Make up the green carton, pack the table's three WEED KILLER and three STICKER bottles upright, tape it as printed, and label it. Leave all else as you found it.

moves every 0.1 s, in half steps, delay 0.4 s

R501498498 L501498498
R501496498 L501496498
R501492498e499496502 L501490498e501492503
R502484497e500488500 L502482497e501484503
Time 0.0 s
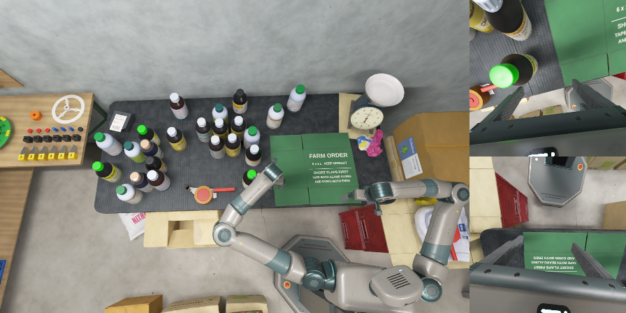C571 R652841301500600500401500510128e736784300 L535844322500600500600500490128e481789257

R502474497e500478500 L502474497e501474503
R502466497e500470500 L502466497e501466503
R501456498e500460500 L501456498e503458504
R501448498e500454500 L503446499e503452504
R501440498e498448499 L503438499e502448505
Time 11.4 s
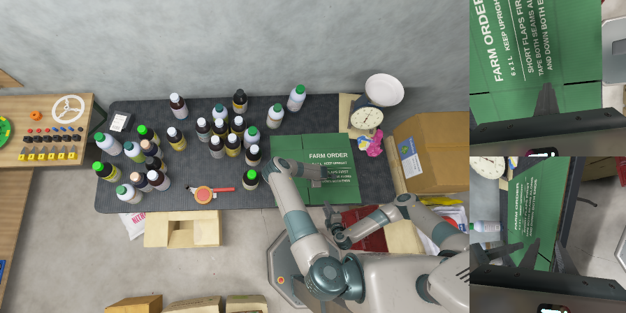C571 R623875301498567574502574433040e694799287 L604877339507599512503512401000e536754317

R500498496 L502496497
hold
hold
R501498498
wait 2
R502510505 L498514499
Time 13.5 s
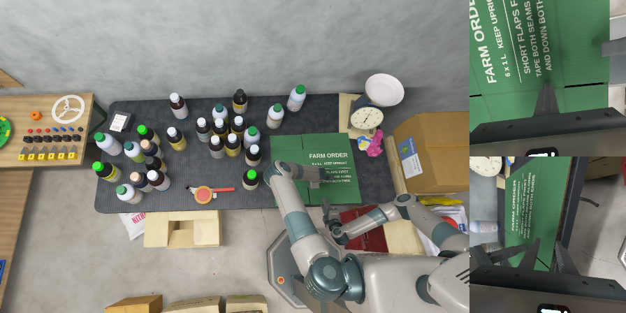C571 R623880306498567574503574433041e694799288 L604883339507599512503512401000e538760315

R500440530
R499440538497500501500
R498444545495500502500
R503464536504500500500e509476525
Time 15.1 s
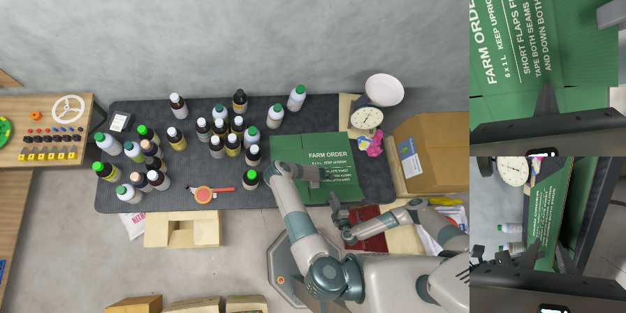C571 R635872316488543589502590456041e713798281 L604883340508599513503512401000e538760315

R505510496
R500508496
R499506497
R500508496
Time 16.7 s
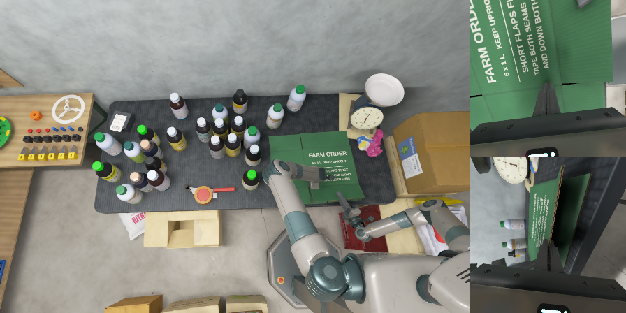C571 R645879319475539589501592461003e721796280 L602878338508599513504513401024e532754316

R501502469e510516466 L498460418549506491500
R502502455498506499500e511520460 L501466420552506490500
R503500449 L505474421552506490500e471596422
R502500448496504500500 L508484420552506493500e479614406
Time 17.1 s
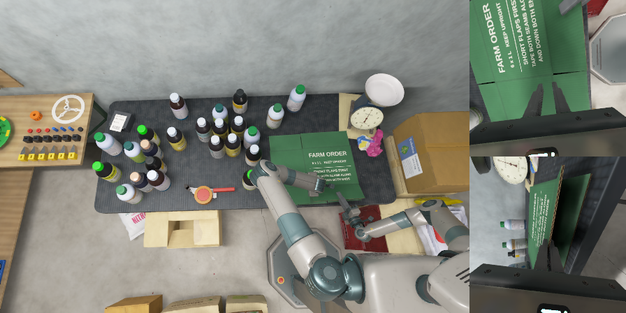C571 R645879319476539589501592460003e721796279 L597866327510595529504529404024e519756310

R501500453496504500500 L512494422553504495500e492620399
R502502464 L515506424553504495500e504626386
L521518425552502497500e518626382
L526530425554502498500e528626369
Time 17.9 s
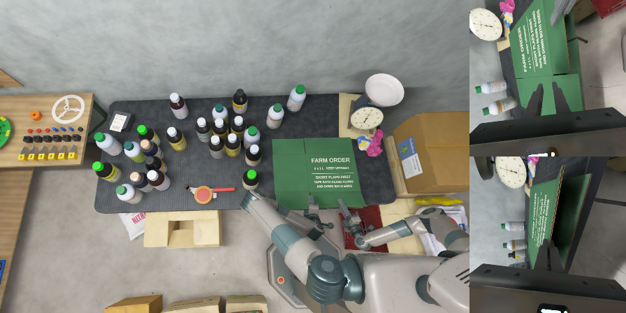C571 R645879308480538590500592461003e721801271 L600863304518566573502574432024e515788281

L537550426552500502500e578580369
L538552432552502502500e590570376
L540552445550502501500e602560383
L541554472545502502500e612548407
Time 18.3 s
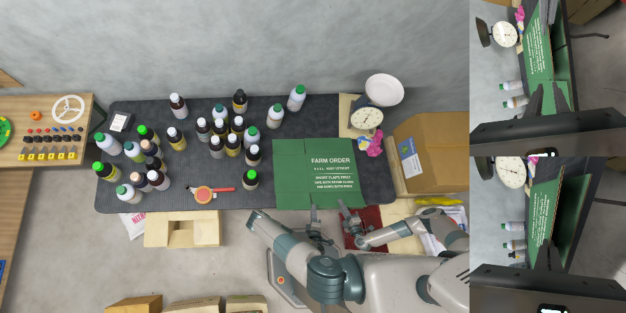C571 R645879308480539590500592461003e721801271 L605870294518544588502589455024e524805260

L540554502540500502500e621538430
L538552521533500502500e628528452
L528538523522500501500
hold
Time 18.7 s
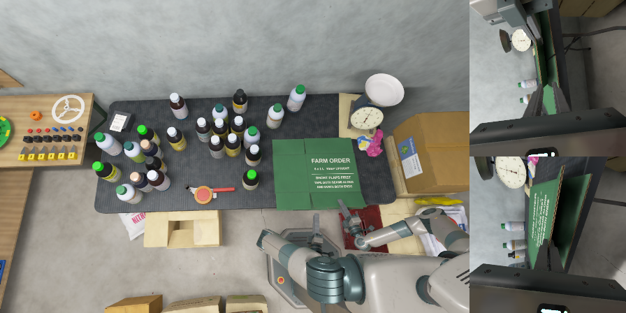C571 R645879308480539590500592460003e721801271 L611878284518518597501598481024e539815242

hold
hold
hold
hold
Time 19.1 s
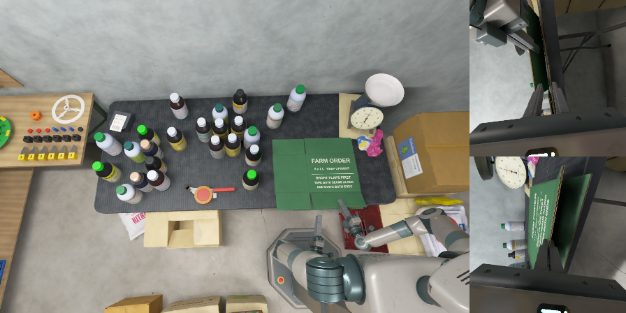C571 R645879308480539590500592460003e721801271 L616886287518501598501600499024e555819236

hold
L500500500
L499500513
L499498534
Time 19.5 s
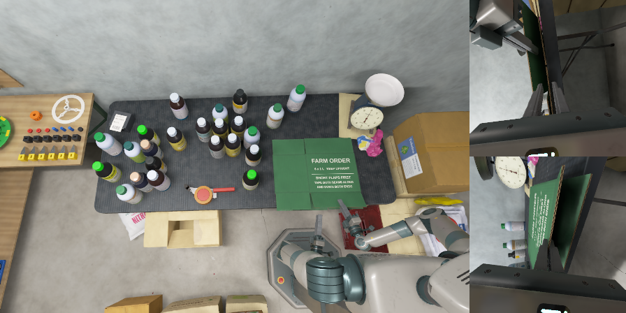C571 R645879308480539590500592460003e721801271 L617886287518500598500600500024e556819236

L498498556502502501500
L498498570
L497498563
L500500541
L500498521
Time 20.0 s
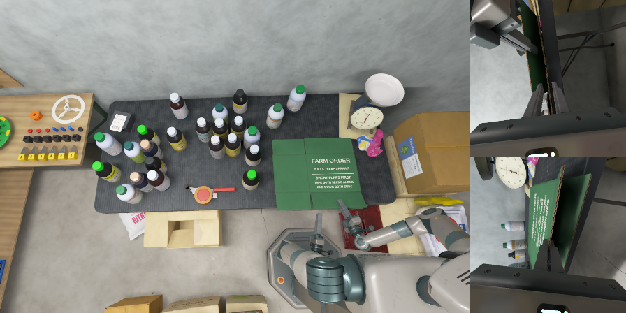C571 R645879308480539590500592460003e721801271 L617886291518500598500600500024e556818238

hold
hold
hold
L498498499500500500476
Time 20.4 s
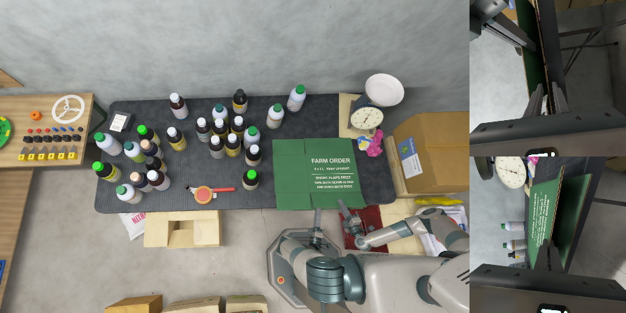C571 R645879308480539590500592460003e721801271 L617886299519500598500600500024e556818242

hold
hold
L499498497
R498492499
R497478498 L499498497501500498500
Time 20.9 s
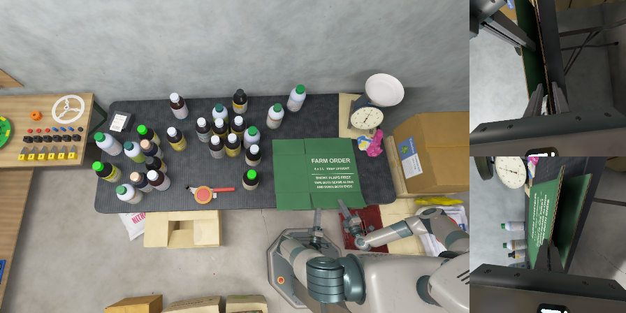C571 R645879308480539590500592460003e721801271 L617886299519500598500600500007e555817242

R497460498
R494442499 L501498498
R489430499 L503500499
R485418498e518480521 L504500500
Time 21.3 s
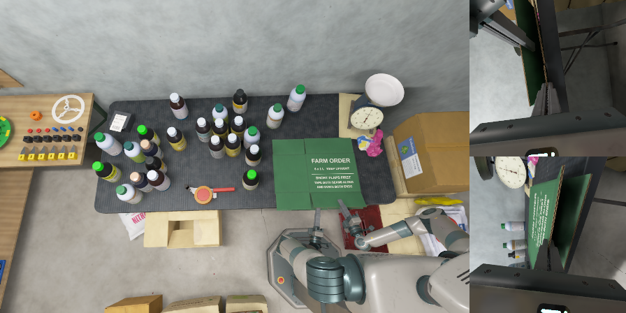C571 R645878308480539590500592460003e722801271 L617886299519500598500600500003e555817242

R477408496e512480523 L507500499
R468400496e504482525 L507500499
R458394497e495488525 L512500500
R447390496e487494520 L513500501
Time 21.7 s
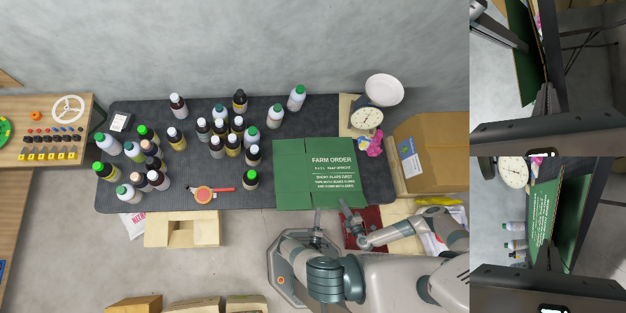C571 R645870308480540589501591459003e725798273 L617886299519500598500600500003e556818242

R436392496e482508504 L518500501
R429396497e469516499 L521500500
R422406496e453522501 L525500500
R415414496e438526504 L528498499
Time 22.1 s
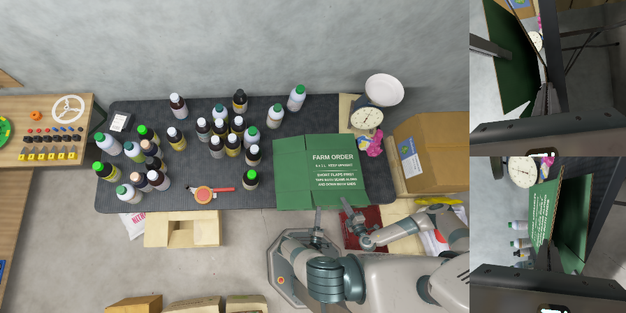C571 R641856308481541589501591459003e725795277 L617886299519499598501600501003e557818242

R409426495e431534491 L530498500
R402436495e424540480 L531498499
R400450494e422548463 L531498499
R400462494e416544467 L533496498
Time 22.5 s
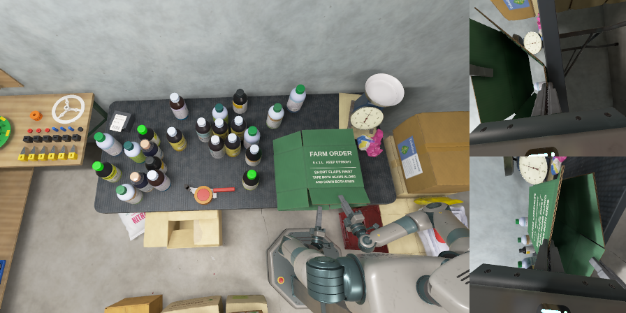C571 R631841307481540590501591459003e720798277 L620886299518500598500600500003e559818241

R404474495e414536477 L533496498
R411486496e417530481 L532496500
R420496496e429528472 L528496499
R432502499e442526465 L523498499
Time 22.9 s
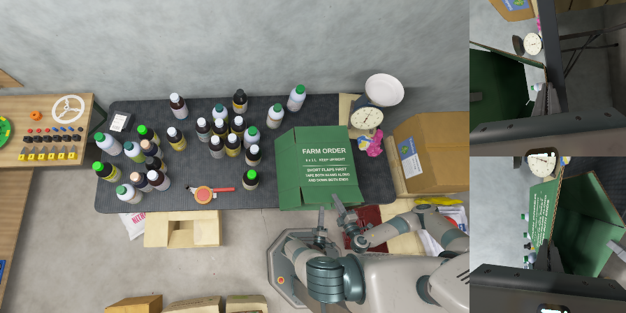C571 R617831307480539590501592460003e708804274 L623887300518500598500600500003e562818241

R449506497 L520496497
hold
R492504498
R514502499
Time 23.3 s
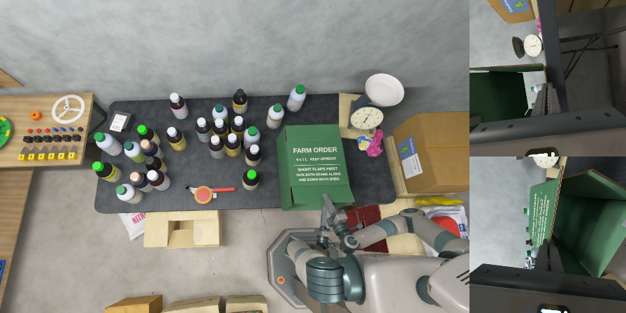C571 R604828307480539590501592461003e697809270 L627887300518501598500600499003e566818240

R530500500
R537500500
R531504499
R520510497
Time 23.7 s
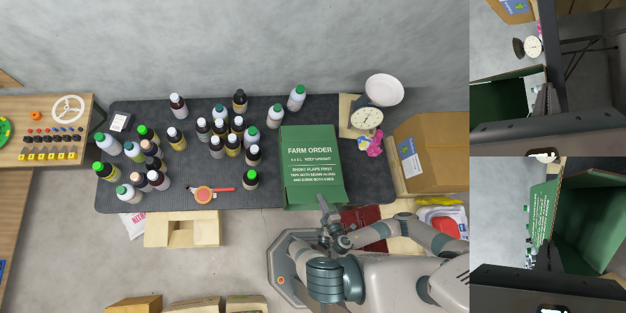C571 R599828307480539590501592461003e695810268 L628887300518501598500600499003e567818240

R508516498
R503520499
R501520498
R500520500
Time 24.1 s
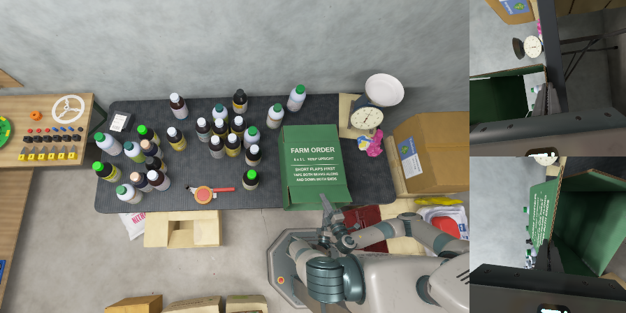C571 R605828307480539590500592460003e700809267 L629887300518501598500600499003e567818240

hold
hold
hold
L503498499503504499517
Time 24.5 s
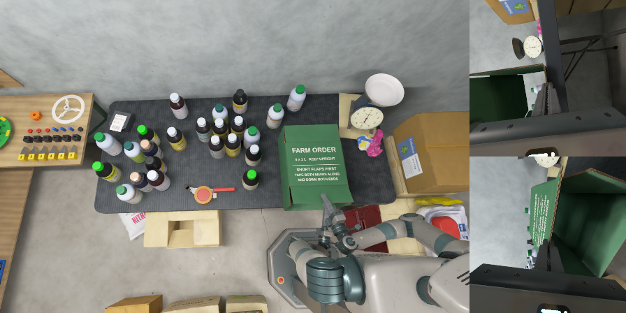C571 R605829307480536591500593463003e700809267 L629887300518501598500600499003e567818240

hold
L501498498
hold
L500498500500500500500
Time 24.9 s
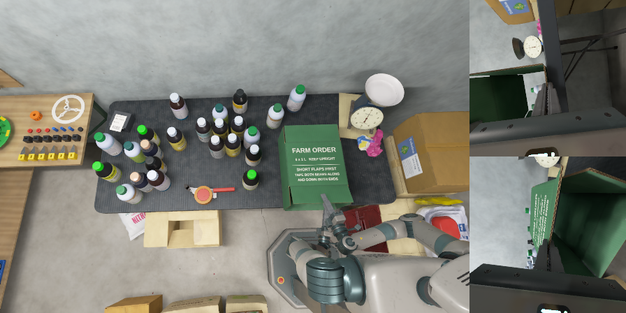C571 R605829307480536591500593463004e700810267 L629887300518501598500600499003e567818240

hold
L497498494
L485498457
L469494421
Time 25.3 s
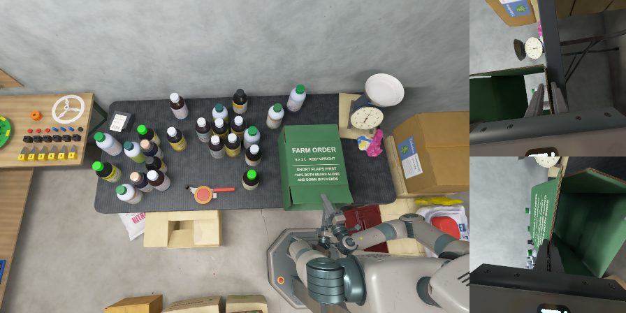C571 R605829307480536591500593463004e700810267 L629886299519500598500600500020e567818240

L433484415500496500500e428504473
L397470433500494500500e395498492
L369458463500492500500e371490510
L356454479500492500494e356482507
L351452488501492498500e354474499
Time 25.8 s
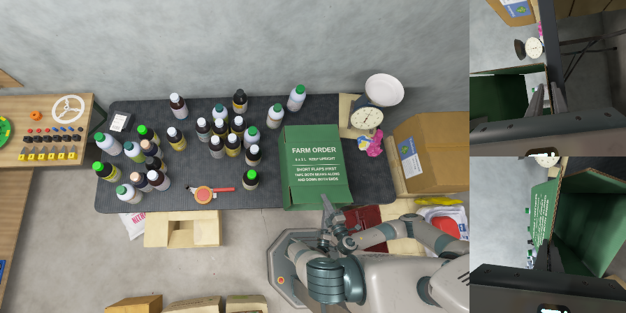C571 R605829307480536591500593463004e700810267 L626886291519500598500600500020e562819237

L350452489501492498500e352470482
L348452493501492498500e358462480
L349454496500494500500e362454485
L349456500500494500500e369448496
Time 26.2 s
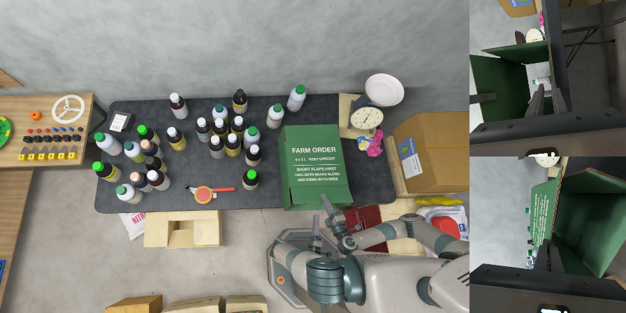C571 R605829307480536591500593463004e700810267 L605880286515501599500600499014e541816238

L349458503e375442501
R502516501 L349460503497496501500e382438503
L356462507497496501500e391434503
L388468532
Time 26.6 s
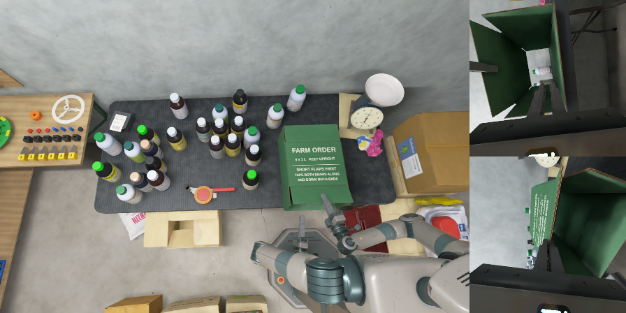C571 R605829307480536591500593463004e700809267 L582873285511502599500600498014e519810235

L429478561
L474488584
L508494592500498500500
L542496572500496500500e527512538
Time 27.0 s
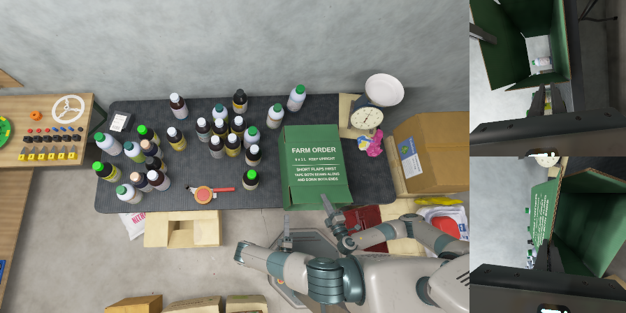C571 R605829307480536591500593463004e700809267 L560867286509504599500600496014e502800236

L572498547500494500500e546526528
L591498530500494500500e562536521
L598498530500492500500e570538518
L593498543500492500500
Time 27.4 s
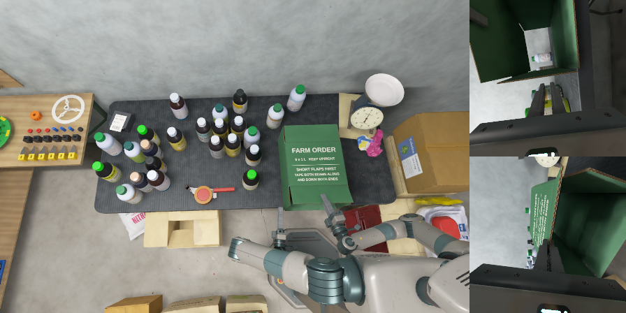C571 R605829307480536591500593463004e700809266 L558866298508503600500600497014e500798242

L586500559500490500500
L572498577500490500500
L555498590499488502500
L535498597499484502500e555512545
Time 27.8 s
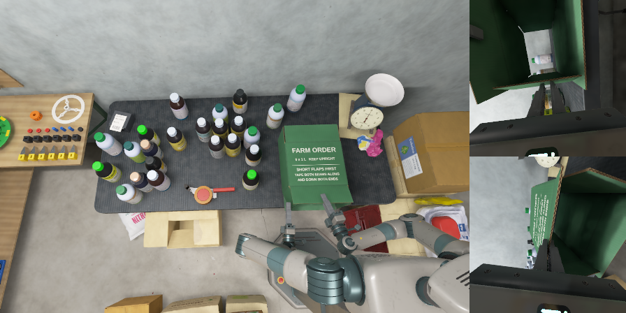C571 R605829307480536591500593463004e700809267 L571866303504503600501600497014e510803245

L514498602499478502500e553510545
L489498602500472500500e550508542
L466498598499466502500
L443498590499464502500
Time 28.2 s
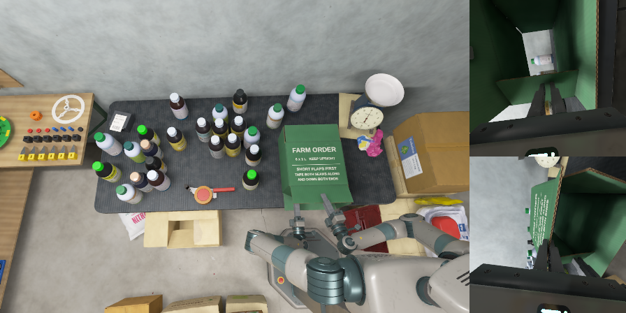C571 R605829307480536591500593463004e700809267 L580866316498503600500600497014e519807250

L438498571499466502500
L475496525500486500500
L525498472500510500500
L555498426501528498500e486502481
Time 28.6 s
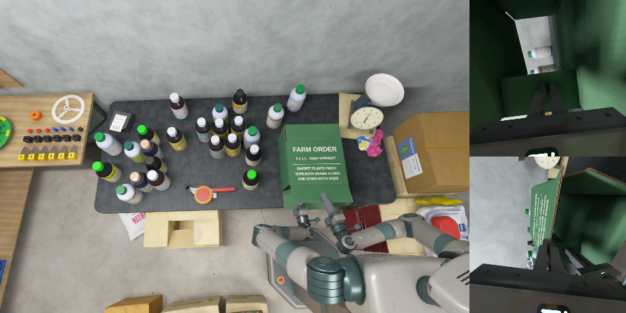C571 R605829308481536591500593464004e700810267 L578866330482504598500600496013e527808255

L561498395501534498500e476502468
L550498377501532498500e471502461
L545498370500528500500e475506454
L556498375502524501500e496512454
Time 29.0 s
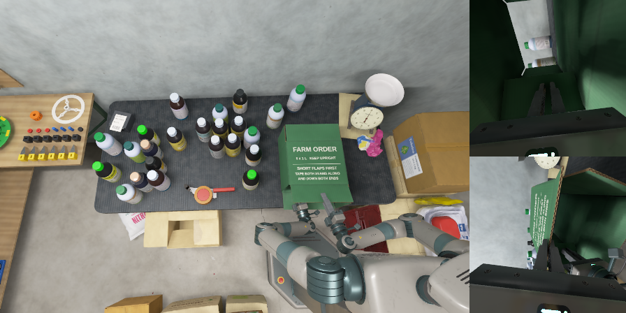C571 R605829308481536591500593464004e700810267 L578866331480504598500600496014e527808255

L573498385502518501500e520520456
L594498401503514499500e547526462
L610498415501510498500e568530465
L619498427501508498500e580532467
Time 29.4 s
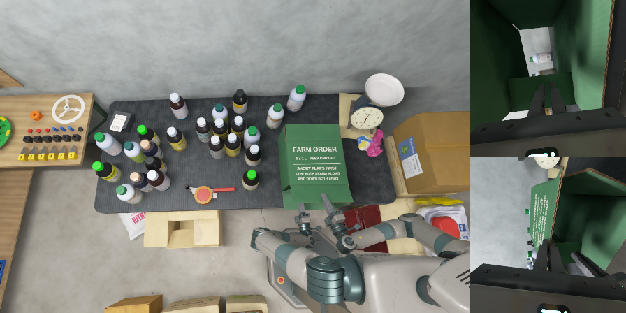C571 R605829307481536591500593464005e700810267 L586866312496504600500600496014e524809248

L622498429500508500500e588530466
L623498431500508500500e592528467
L617498435e589522467
L586498452500506500500
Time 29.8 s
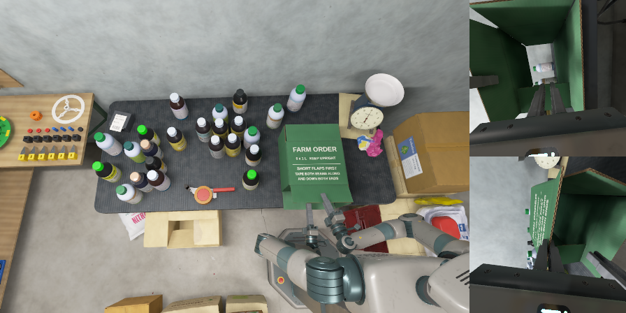C571 R605829307481536591500593463005e700810267 L601866298503503600501600497014e532813243

hold
L521500487500502500500
hold
L501500498
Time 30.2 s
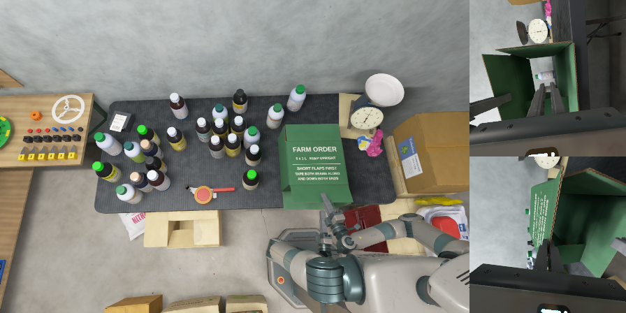C571 R605829307481536591500593463005e700810267 L619866288506503600500600497014e546817238

hold
hold
hold
hold
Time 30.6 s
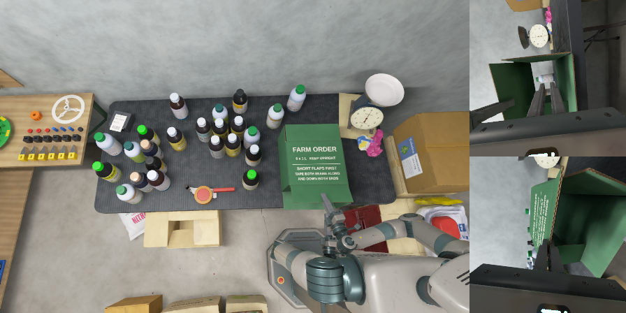C571 R605829308481536591500593463005e700810267 L621866287507503600500600497014e548818237

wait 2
R494514494 L545500502500504500500
R490514494 L592500503500508500500
L635498504500512500500
R492514493 L647498507500512500500e613502503
L637498517500512500500e605498513
L614498534498510499500e588494524
L572498561498508499500e552490538
L529498580
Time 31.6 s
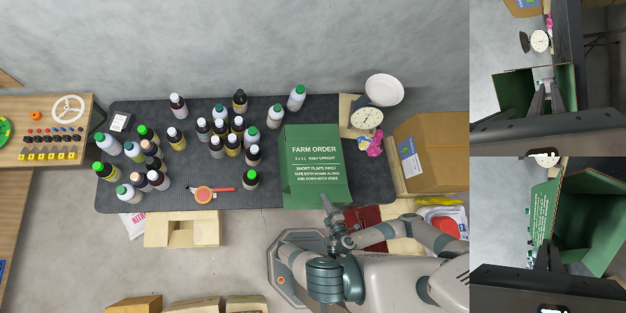C571 R604829308481536591500593463005e699810267 L634866287511503599500600497014e560819237

L484498578500504500500
L451500562500506500500
L425500540500508500500
L410500525500512500500
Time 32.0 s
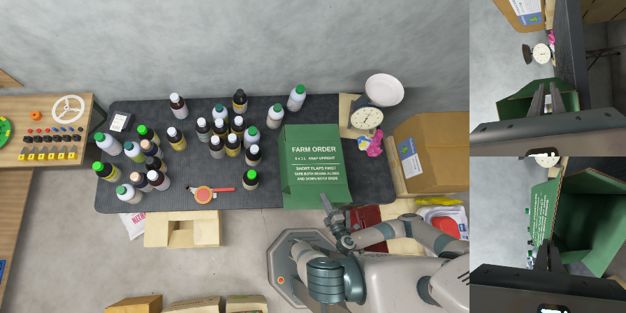C571 R604829308481536591500593463005e699810267 L651866293515503599500600497014e571818241

L404498524500516500500
L405498531501518498500e383476549
L408498549501518498500e392470559
L421500563501518498500e408464563
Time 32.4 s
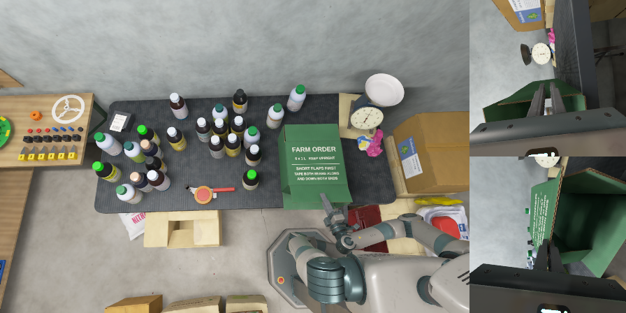C571 R604829308481536591500593463005e699810267 L645866303518503598500600496014e560816247

L437500579501518498500e423462567
L456500590500520500500e440458570
L477498599500524500500e456458574
L495498603500526500500e473456577
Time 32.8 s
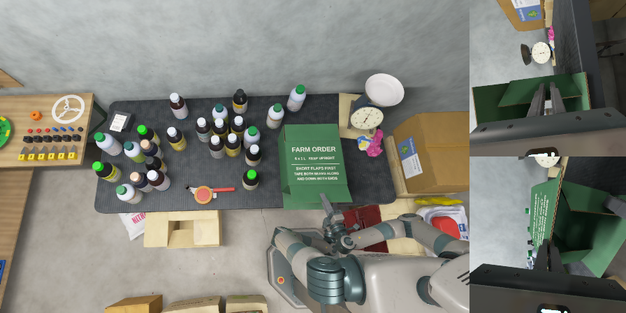C571 R604829308481536591500593463005e699810267 L631866308528504596500600496014e543813255

L516498598501530498500e491458577
L535498593501532498500
L554498583501532498500
L557498566500530500500
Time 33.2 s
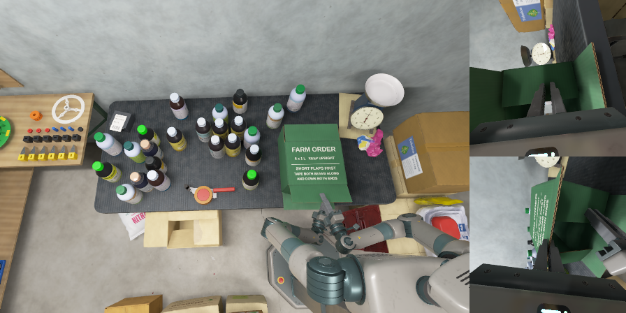C571 R604829308481536591500593463005e699810267 L625866321539503592500600496013e535806266

L516498520500508500500
L466498470499486502500
L440498414499470502500e468528434
L441498380499464502500e473540414
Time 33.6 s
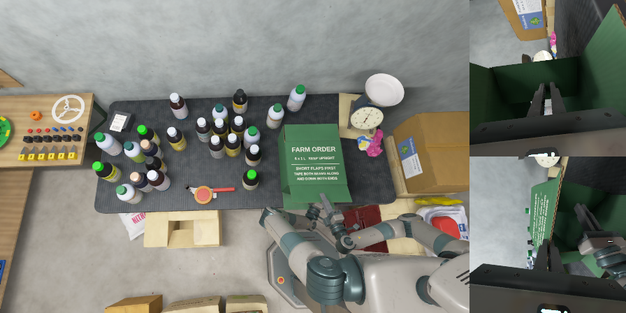C571 R604829308481536591500593464005e699810267 L629866334554502584501600497014e537801276

L454498362500464500500e489544405
L463500353500466500500e500548397
L459500351502468501500e501542395
L451498354502470501500
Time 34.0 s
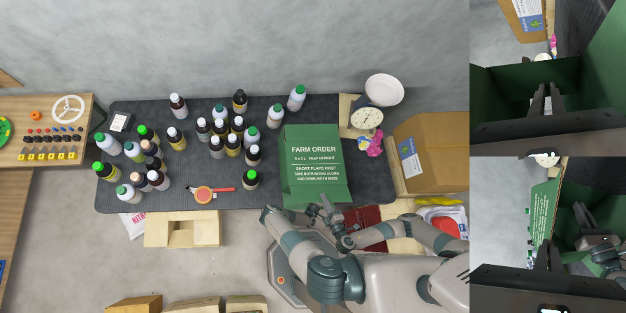C571 R604829308481536591500593463005e699810266 L626866330550503587500600496014e533803270

L440498357502472501500
L436498365500472500500
L448498400
L469498441500488500500
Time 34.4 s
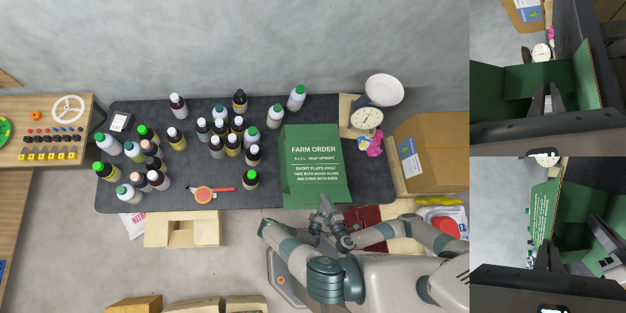C571 R604829308481536591500593463005e699810267 L620866308534504594500600496014e533810255

hold
hold
hold
hold
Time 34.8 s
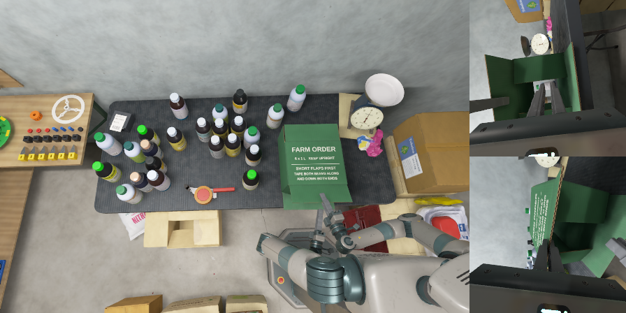C571 R604829307481536591500593464005e699810267 L611866289521504598501600496014e531813241

hold
hold
L501500498
hold
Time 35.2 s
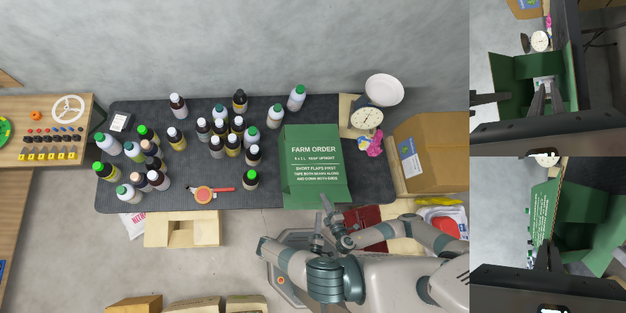C571 R604829308481536591500593463005e699810267 L610866288520504598501600496014e531813241

hold
L486492455e491500483
L468484413
L451476379e453496421
R503508495488498500500 L437470371
R528484504482494499500e540480527 L415456393e415474414
R556456518473488499500e577460547 L394444423e392458431
R580440540467482498500e611434571 L377434450
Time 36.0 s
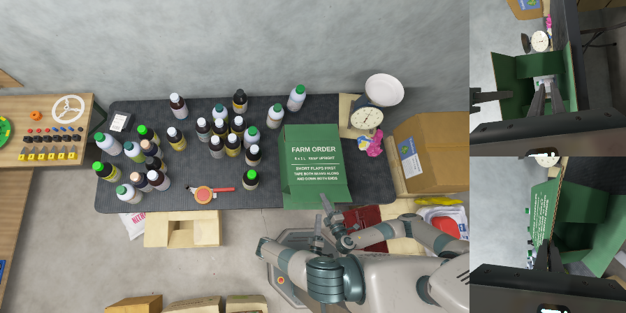C571 R604829308481536591500593463005e699810267 L608865281520504598501600496014e528813236

R592430565467478498500e630412584 L370428466
R590434585470480497500e629394588 L366426473
R581440598470482497500e619382590 L364428472
R569434603468486496500 L361440470e388412474
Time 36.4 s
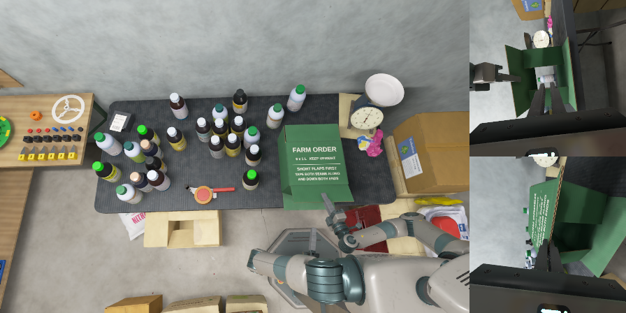C571 R608826309478544587502590456003e708805272 L595858265520504598501600495014e513808224

R560422602467488493500 L357452468500498500540e394408464
R551406593467492493500 L358462471492498498540
R549392580467494493500 L365466475481496494540
R549380560467496493500 L391474485466494490540
